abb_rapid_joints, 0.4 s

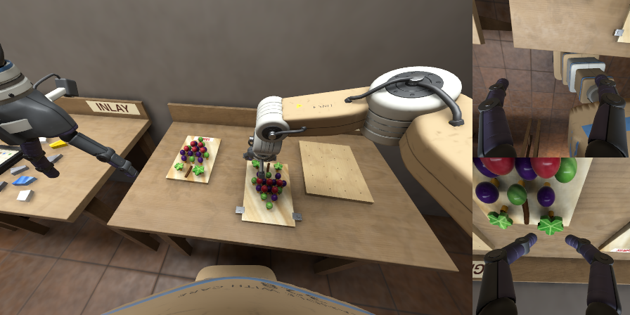R joints 97 1 -112 83 -68 -21 88, 509 -89 85, 49 -5 -87, 10 99 0, 42, tips 0 -30 146, 0 29 147. L joints 155 40 -115 128 -76 48 -97, 275 271 320, 0 0 -100, 0 -100 0, 126, tips 0 75 146, 0 -74 147. Torso joints 540. Base. Camera 98 1 557, 66 0 -75, -1 -100 0
T_ROB_R: MoveAbsJ [97.1,0.7,-111.6,82.6,-68.1,-20.9,87.9], vmax, fine, tool0;
T_ROB_R: g_MoveTo 42.2;
T_ROB_R: Set_thumb [0.0,-29.6,146.0];
T_ROB_R: Set_index [0.0,29.1,146.7];
T_ROB_L: MoveAbsJ [154.8,39.8,-115.5,127.5,-76.2,48.5,-97.4], vmax, fine, tool0;
T_ROB_L: g_MoveTo 126.1;
T_ROB_L: Set_thumb [0.0,74.6,146.0];
T_ROB_L: Set_index [0.0,-74.0,146.6];
Set_torso [539.7];
Set_base [0.0,0.0,0.0];

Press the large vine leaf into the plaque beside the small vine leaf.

T_ROB_R: MoveAbsJ [111.3,8.4,-111.4,98.9,-71.6,-12.5,95.7], vmax, fine, tool0;
T_ROB_R: g_MoveTo 48.4;
T_ROB_R: Set_thumb [0.0,-32.9,146.2];
T_ROB_R: Set_index [0.0,32.3,146.7];
T_ROB_L: MoveAbsJ [154.6,39.8,-115.4,127.7,-76.1,48.3,-97.1], vmax, fine, tool0;
Set_torso [540.9];
Set_base [0.0,0.2,0.0];
